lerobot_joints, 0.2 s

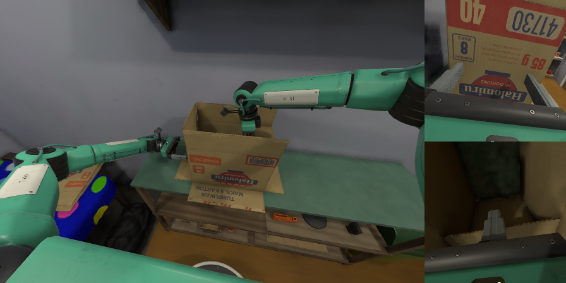R joints 111 16 -114 89 -74 84 -23, 609 -67 1040, 1 -21 -98, 100 0 1, 0. L joints 67 52 -97 76 5 67 -121, 616 220 936, 1 -100 1, -100 -1 0, 110. Torso joints 653. Base. Camera 139 16 1450, 73 12 -68, 17 -99 0
{"right_j1.pos": 111.2, "right_j2.pos": 15.7, "right_j3.pos": -114.5, "right_j4.pos": 88.8, "right_j5.pos": -74.0, "right_j6.pos": 84.0, "right_j7.pos": -23.5, "right_grip.pos": 0, "left_j1.pos": 67.0, "left_j2.pos": 52.4, "left_j3.pos": -96.7, "left_j4.pos": 75.8, "left_j5.pos": 5.1, "left_j6.pos": 66.7, "left_j7.pos": -120.5, "left_grip.pos": 100, "t1.pos": 653.5, "forward.pos": 0.0, "left.pos": 0.0, "turn_left.pos": 0.0}

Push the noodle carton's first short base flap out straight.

{"right_j1.pos": 113.1, "right_j2.pos": 16.4, "right_j3.pos": -113.2, "right_j4.pos": 88.5, "right_j5.pos": -72.5, "right_j6.pos": 86.3, "right_j7.pos": -24.5, "right_grip.pos": 0, "left_j1.pos": 67.0, "left_j2.pos": 52.4, "left_j3.pos": -96.7, "left_j4.pos": 75.7, "left_j5.pos": 5.1, "left_j6.pos": 66.8, "left_j7.pos": -120.5, "left_grip.pos": 100, "t1.pos": 653.5, "forward.pos": 0.0, "left.pos": 0.2, "turn_left.pos": 0.0}
